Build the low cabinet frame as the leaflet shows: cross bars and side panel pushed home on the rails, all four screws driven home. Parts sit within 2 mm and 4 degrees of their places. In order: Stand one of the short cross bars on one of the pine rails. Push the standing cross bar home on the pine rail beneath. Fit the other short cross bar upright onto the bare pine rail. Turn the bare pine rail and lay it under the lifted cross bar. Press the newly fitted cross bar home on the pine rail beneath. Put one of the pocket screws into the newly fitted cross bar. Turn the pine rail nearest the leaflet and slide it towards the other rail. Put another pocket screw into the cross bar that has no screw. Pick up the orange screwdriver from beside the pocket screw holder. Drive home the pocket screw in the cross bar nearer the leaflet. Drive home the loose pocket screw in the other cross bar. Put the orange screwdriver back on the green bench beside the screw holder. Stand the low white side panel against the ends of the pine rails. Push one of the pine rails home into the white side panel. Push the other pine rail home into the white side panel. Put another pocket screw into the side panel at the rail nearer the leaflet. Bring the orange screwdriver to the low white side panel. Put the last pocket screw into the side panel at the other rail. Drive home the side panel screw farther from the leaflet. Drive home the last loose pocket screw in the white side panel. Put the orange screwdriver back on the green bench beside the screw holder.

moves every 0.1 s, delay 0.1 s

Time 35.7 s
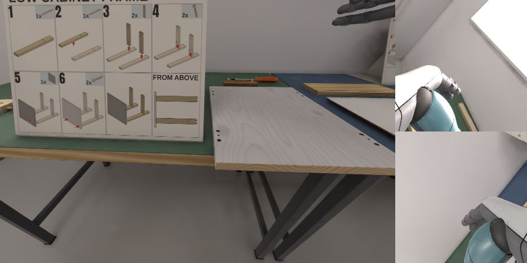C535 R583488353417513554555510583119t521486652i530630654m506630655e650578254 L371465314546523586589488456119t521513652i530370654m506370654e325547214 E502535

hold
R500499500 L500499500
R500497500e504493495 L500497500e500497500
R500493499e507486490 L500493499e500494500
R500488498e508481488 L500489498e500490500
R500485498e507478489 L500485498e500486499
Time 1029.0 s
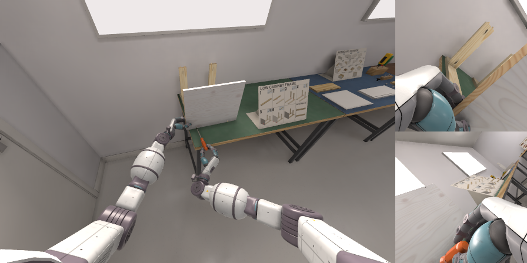C546 R511680387471500596592473528014t521542653i534577655m508574654e587642276 L483669434588524540541500409012t522458653i534426655m510425654e426648276 E502546

R498499504496500512500t503522493i498487496
R498499504492501527500t504525491i498486495m500491496e501503495
R498498504489501537500t505528490i497485495m500489495
R498499503488501540500t507529489i497485495m499487494
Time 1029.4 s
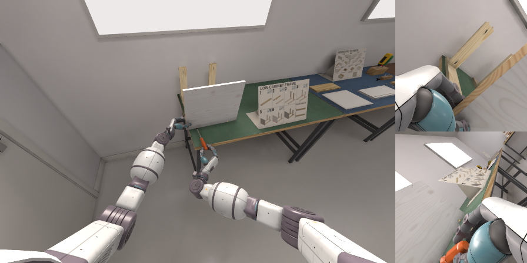C546 R510679387471500596596496529013t518542653i534576654m509575654e587642274 L483669434588524540541500409012t522458653i534426655m510425654e426648277 E502546

R498500503487501540500
R497501503487501540500
R497501503487501540500
R497502502487500540500
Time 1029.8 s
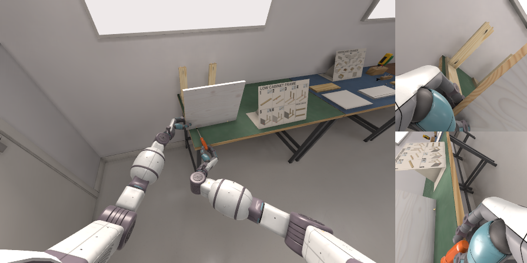C546 R510679388472500596583551524012t519543652i535576654m508575653e589644269 L483669434588524540541500409012t522458653i534426655m510425654e426648277 E502546

R497502503487500540500
R497502503487500540500
R496502502487500540500
R497501503487500540500
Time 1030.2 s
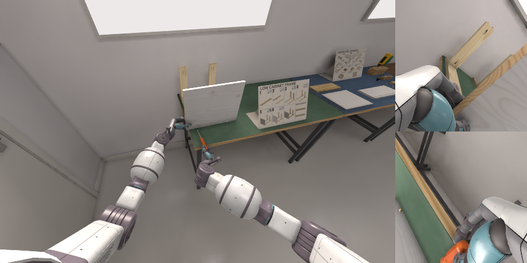C546 R510679388473501596543589511012t519542653i534576654m508574653e594645263 L483669434588524540541500409012t522458653i534426655m510425654e426648277 E502546

R497501503487500541500t509529489i497485494m500489495
R497502503487500541500
R498502503487500541500
R498502503487500541500
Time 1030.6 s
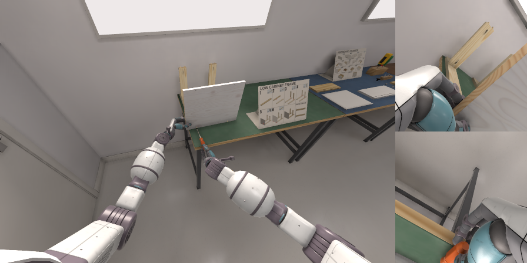C546 R509678388473502596490599495012t517541653i535574654m509574653e602643259 L483669434588524540541500409012t522458653i534426655m510425654e426648277 E502546

R499501503487499541500t512530488i496487495
R498501503488499540500
R499500504489499538500e528476513
R498499504489499536500e531468525
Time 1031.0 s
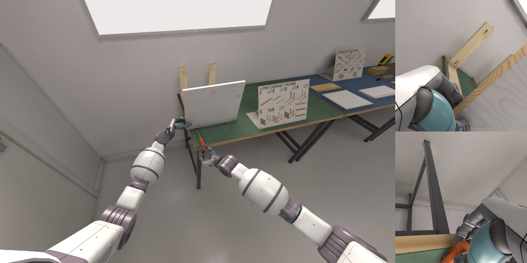C546 R509678387472503596440578480012t518542652i534575654m509574653e611639257 L483669434588524540541500409012t522458653i534426655m510425654e426648277 E502546

R499499504490500532500t512530489e535455539
R500499505492500525500
R501499505494500520500
R501500505495499518500e518447553
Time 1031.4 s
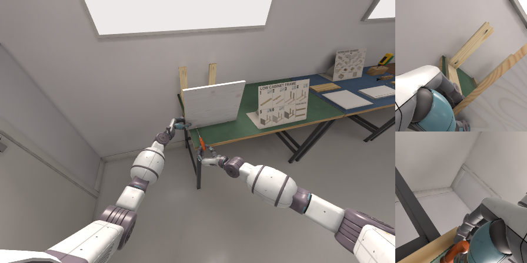C546 R509678387472504596415546473012t519542652i534576654m509574653e622627266 L483669434588524540541500409012t522458653i534426655m510425654e426648277 E502546

R500499505495499519500i497483494e510455548
R500499505493499525500e501465541
R499498505491500533500
R500498505489500538500
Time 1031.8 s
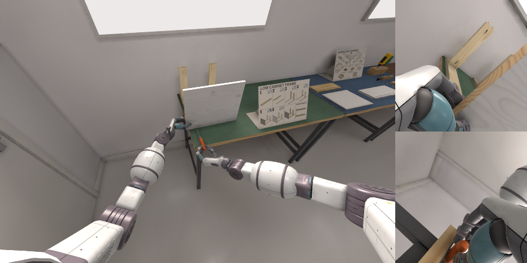C546 R509679387471504596406516471012t520542652i534577654m509574653e627612281 L483669434588524540541500409012t522458653i534426655m510425654e426648277 E502546

R499498504489501540500
R499498504489501541500
R499499504489501541500e472524502
R500500504489501541500t510528490i497482494e470526501
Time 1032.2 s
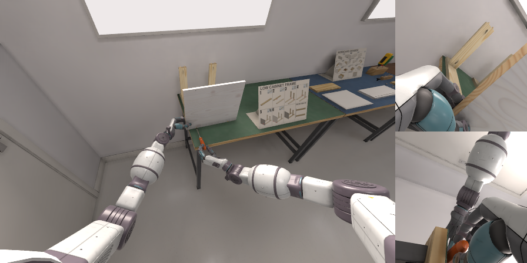C546 R509678387470504595412460474012t520542652i534577654m509574653e621614286 L483669434588524540541500409012t522457652i534426655m510425654e426648277 E502546

R500499504489502541500e467529498
R500500504489503541500e465532494
R499499504489503541500e464531492
R499501504489503540500e464530490
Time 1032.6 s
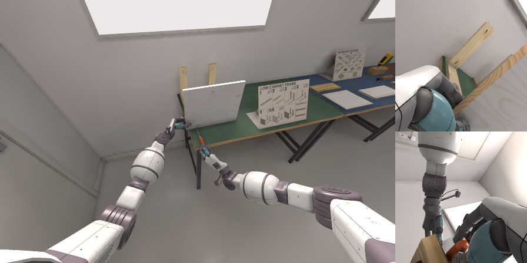C546 R510678388469504595447417486012t521542652i534577654m509574653e610624284 L483669434588524540541500409012t522457652i534426655m510425654e426648277 E502546

R499501504489503541500e464529489
R500501503489503541500e465527488
R499501503488503541500
R499500503488503540500
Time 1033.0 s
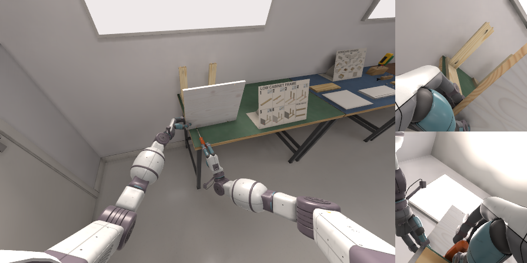C546 R510678388468502595498400502012t521542653i534576654m509574653e598634280 L483669434588524540541500409012t522457653i534426655m510425654e426648276 E502546

R499500503488503541500e472519487
R499501503488503541500
R498501503488503541500
R498501503487503540500e482514486
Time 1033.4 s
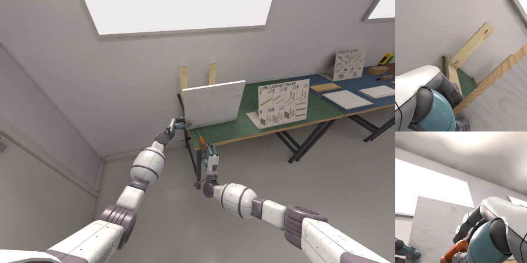C546 R510679388469502595550415518012t521542653i534576654m509574653e589642274 L483669434588524540541500409012t522458653i534426655m510425654e426648277 E502546

R498501503487503540500t511528489i496481493
R498501503487502540500
R498501502487502541500e490510485
R498500502487502540500
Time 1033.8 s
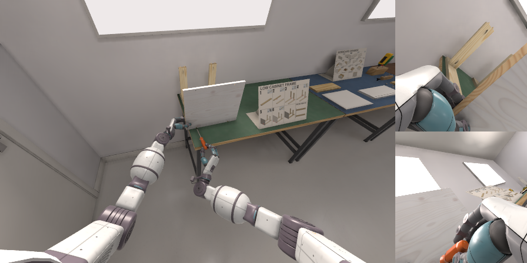C546 R510679388470501595586458528012t521542653i534577654m509574653e584647267 L483669434588524540541500409012t522457652i534426655m510425654e426648276 E502546

R498500502487502540500
R498500502487502540500e497507485
R497499502487501540500
R497499502487501540500
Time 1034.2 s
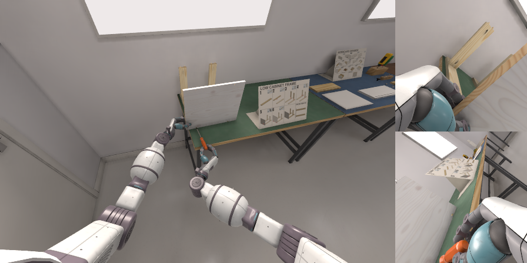C546 R510679388471501596595514529012t521542652i534577654m509574653e582650261 L483669434588524540541500409012t522457652i534426655m510425654e426648277 E502546

R497500502487501541500e502504486
R497501502486501541500
R498501503487501539500
R498501502491500528500
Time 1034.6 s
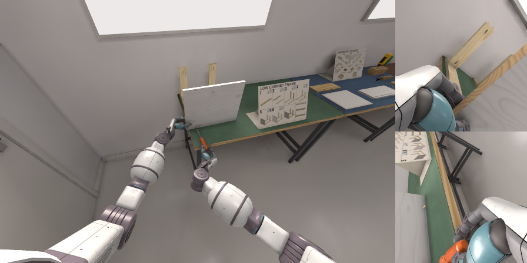C546 R510679388471501596572566521012t522542653i534577654m509573653e583652255 L483669434588524540541500409012t522457652i534426655m510425654e426648277 E502546

Rm500491496 Lt504476491m498516492
R498501503498499504500
hold
hold
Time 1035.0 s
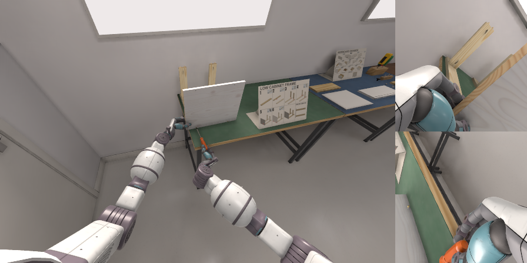C546 R510679388471501596560579517012t522542653i534577654m509573653e584652252 L483669434588524540541500409012t522457652i534426655m509425654e426648277 E502546

R498501502503499487500e498498509
R498502501507499475500
R498502501508499475500t507528489i496480492
R499502500506499482500t504522493i497484495m499495498
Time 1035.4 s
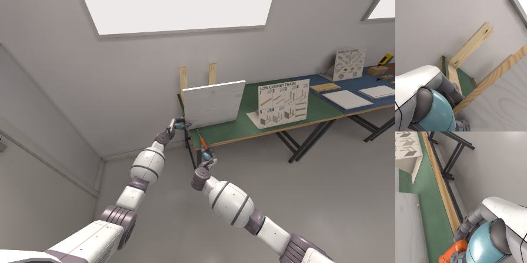C546 R510679388471502596575563521012t526542653i533578655m509571652e584652254 L483669434588524540541500409012t522458652i534426655m509425654e426648277 E502546

R499501500503500490500t499508498i500494499m500499500
Rt498500500i501500500m500502501
Rt498500500m501503501
Rt498500499i500500499m500503500
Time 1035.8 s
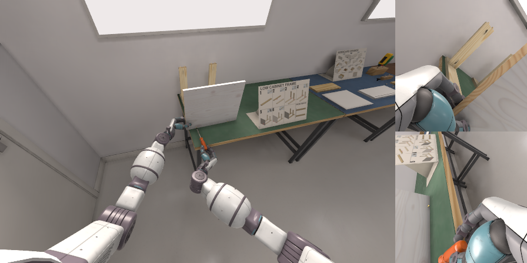C546 R509680388471502596582553524015t526540653i534579655m509571653e582652255 L483669434588524540541500409012t522458653i534426655m509425654e426648276 E502546

Rt499500500i500501500m500503500
Rt499498499i500503500m500504500
Rt498493500i500507500m500508501
Rt497492500m500508501
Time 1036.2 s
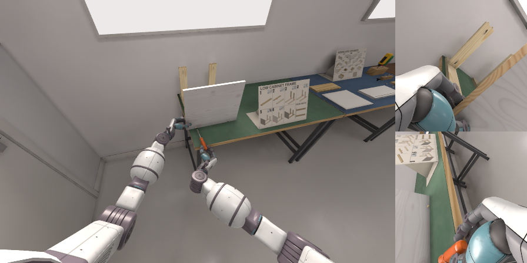C546 R509680388471502596582553524019t525538653i534581655m509575653e582652255 L483669434588524540541500409012t522458653i534426655m509425654e426648276 E502546

Rt497495500i500502500m500506501
R500500499501499497500t498499500i500499500
R502500495506499479500t499497500i500501500m500505500e503497507
R504500491512499460500t499494500i500506500m500508500e503495512
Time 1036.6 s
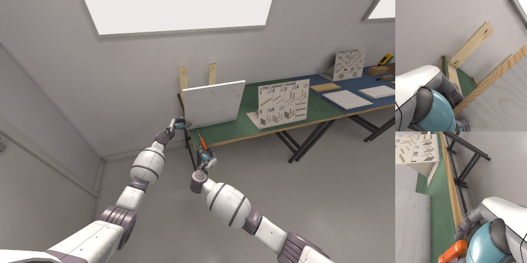C546 R509680388470502595583549525031t522532653i534584655m509582654e582652255 L483669434588524540541500409012t522458653i534426655m509425654e426648276 E502546

R505499489516499448500i500506500e504494515
R504499489518498446500e506493515
R504499489518498445500t500498500e509491516
R504500489518498446500e513489517
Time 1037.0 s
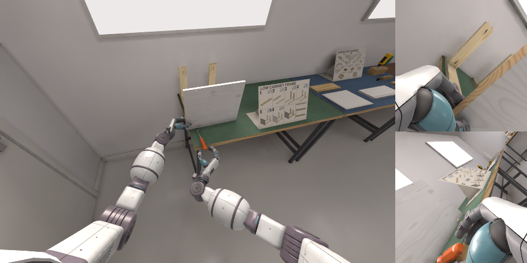C546 R511680383470503595593478529043t521527653i534590655m509590654e584650260 L483669434588524540541500409012t522458653i534426655m509425654e426648276 E502546

R503499493518498446500e515486520
R503500497518498446500e517484521
R502499501518498446500
R501500501517498446500e526478522
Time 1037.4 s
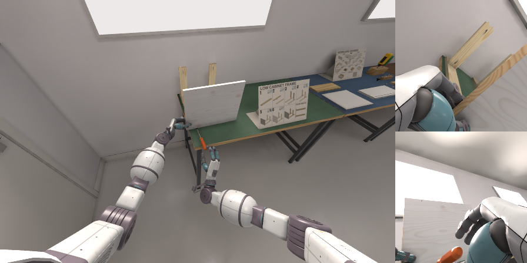C546 R512679381471502596551415517044t521526653i534590655m509590654e590645268 L483669434588524540541500409012t522458653i534426655m509425654e426648276 E502546

R501500500517498445500
R502499500517498445500
R501500500516497445500e541466518
R501499501516497446500
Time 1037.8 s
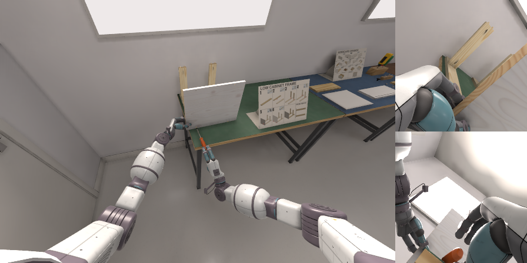C546 R512680380472501596478403495044t521526653i534590655m509590654e601636275 L483669434588524540541500409012t522458653i534426655m509425654e426648276 E502546

R501499501516497445500e543459516 Lt503476491i497517493
R501500500516497445500
R502499500516497445500
R502499499515497446500e536465503
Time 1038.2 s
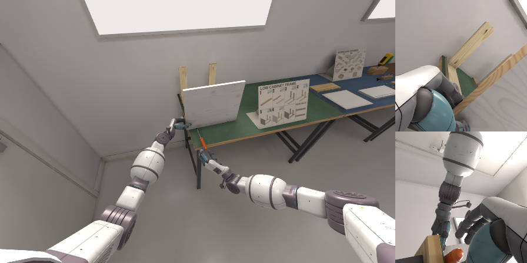C546 R512680381472500596418448476044t521526653i534591655m509590654e617622280 L483669434588524540541500409012t522458653i533426655m509425654e426648276 E502546

R501499499514498448500
R500498499513498452500
R500499499510498461500e512501482
R500499499507498472500
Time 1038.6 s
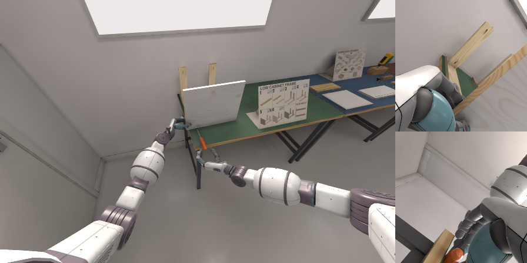C546 R512680381471500596406517472044t521526653i534591655m509590654e628613277 L483669434588524540541500409012t522458653i534426654m509425654e426648276 E502546

R500499499505499480500
R499499499504500484500
R499500498504500484500
R500500499505500484500
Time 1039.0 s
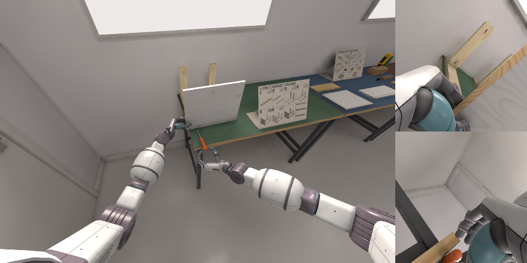C546 R511680381470501595415545473044t521526653i534591655m509590654e628621267 L483669434588524540541500409012t522458653i533426654m509425654e426648276 E502546

R502501499506500482500
R501500500508500474500
R500501500511500466500
R501501500513501459500
